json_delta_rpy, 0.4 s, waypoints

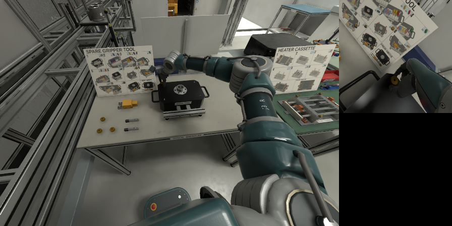R 723 -156 956, 1 1 -100, 98 19 1, 16, tips 14 25 125, 15 67 126, 6 45 69, -10 41 62, -21 40 55. Base. Head -17 52. Camera 127 -25 1422, 59 -18 -79, -29 -96 0

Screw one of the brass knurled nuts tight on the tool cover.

{"arm": {"position": {"x": 0.3, "y": -0.1, "z": 0.0}, "grip": 0.07, "thumb": {"thumb_x": -17.2, "thumb_y": 7.0, "thumb_z": -0.9}, "index": {"index_x": 16.9, "index_y": -7.0, "index_z": -0.8}, "middle": {"middle_x": 0.0, "middle_y": -0.1, "middle_z": -0.9}, "ring": {"ring_x": -0.1, "ring_y": 0.0, "ring_z": 0.2}, "little": {"little_x": -0.3, "little_y": 0.1, "little_z": -0.9}}, "base": {"forward": 0.2, "left": -0.1, "turn_left": 0.0}}
